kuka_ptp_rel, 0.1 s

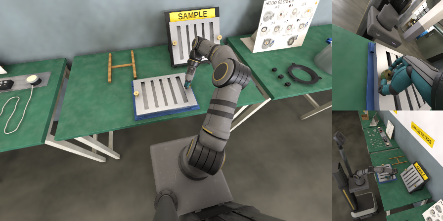R joints 37 50 34 69 -6 99 -145, 455 -88 41, 0 -1 -100, -77 64 -1, 13, tips 14 21 91, 14 58 92, 6 36 62. Torso joints 467. Base. Camera 5 144 602, 49 -11 -87, -22 -98 0

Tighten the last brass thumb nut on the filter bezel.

PTP_REL {A1 2.24, A2 -1.86, A3 -0.51, A4 2.96, A5 4.03, A6 -4.15, A7 5.41}
GRIP(11.8)
SET_thumb({thumb_x 0.1, thumb_y 4.3, thumb_z -0.9})
SET_index({index_x 1.0, index_y -3.5, index_z -0.9})
SET_middle({middle_x 0.0, middle_y 0.0, middle_z -2.1})
